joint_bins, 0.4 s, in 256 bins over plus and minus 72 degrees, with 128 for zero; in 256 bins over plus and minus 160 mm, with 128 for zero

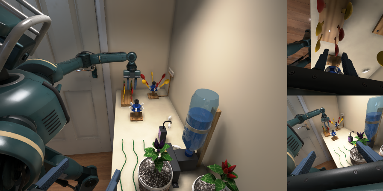R joints -10 37 71 140 -50 93 -21, 238 -285 318, 51 83 -24, 85 -52 2, 110. L joints 86 58 -81 75 97 -95 -84, 512 374 138, -6 -18 -98, 98 -21 -2, 36. Torso joints 374. Base. Camera 277 -488 619, 30 80 -52, 94 -33 4

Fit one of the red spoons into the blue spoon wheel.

128 129 128 128 128 128 128 255 124 128 122 131 128 138 130 84 127 128 128 128
